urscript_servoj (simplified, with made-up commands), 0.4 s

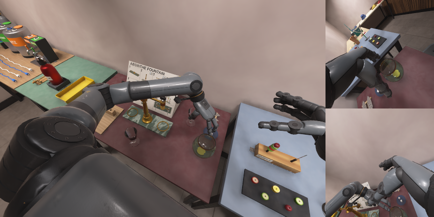R joints -8 69 9 138 -108 30 -101, 448 -95 510, 22 91 -34, 97 -21 7, 96, tips 17 -13 122, 29 106 123, 6 107 125, -18 107 121. L joints 41 49 -47 106 92 -70 -50, 495 63 247, -1 -3 -100, 19 98 -3, 96, tips 17 13 122, 29 -106 123, 6 -107 125, -13 -40 66. Torso joints 752. Camera 115 40 781, 53 33 -78, 53 -85 0
right: servoj([-0.1377, 1.1991, 0.1592, 2.4066, -1.8917, 0.5175, -1.7605])
right: rq_move(0)
right: set_thumb([0.017, -0.013, 0.122])
right: set_index([0.029, 0.106, 0.123])
right: set_middle([0.006, 0.107, 0.125])
right: set_ring([-0.018, 0.107, 0.121])
left: servoj([0.7177, 0.8475, -0.8176, 1.8575, 1.6064, -1.2178, -0.8658])
left: rq_move(0)
left: set_thumb([0.017, 0.013, 0.122])
left: set_index([0.029, -0.106, 0.123])
left: set_middle([0.006, -0.107, 0.125])
left: set_ring([-0.013, -0.040, 0.066])
set_torso([0.752])

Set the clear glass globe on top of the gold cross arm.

right: servoj([-0.1344, 1.1983, 0.1591, 2.4098, -1.8969, 0.5209, -1.7541])
left: servoj([0.8462, 0.6009, -0.9402, 1.6217, 1.5719, -1.2818, -1.0355])
left: rq_move(1)
left: set_index([0.029, -0.106, 0.124])
